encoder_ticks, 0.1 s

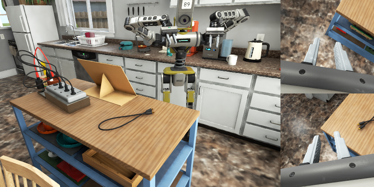R joints 137 49 -107 120 -99 63 63, 484 -136 1280, 77 20 -61, 25 -97 0, 29. L joints 144 42 -117 113 -77 66 53, 460 138 1246, 54 -13 -83, -24 -97 0, 31. Torso joints 479. Base. Camera 1709 -293 1471, -91 -5 -41, -4 100 -3
3608,2605,828,3409,920,2765,2762,29,3684,2529,722,3334,1174,2801,2651,31,479,0,0,2048

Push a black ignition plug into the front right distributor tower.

3606,2607,827,3406,920,2763,2759,29,3680,2526,722,3330,1174,2799,2647,31,479,42,-2,2008
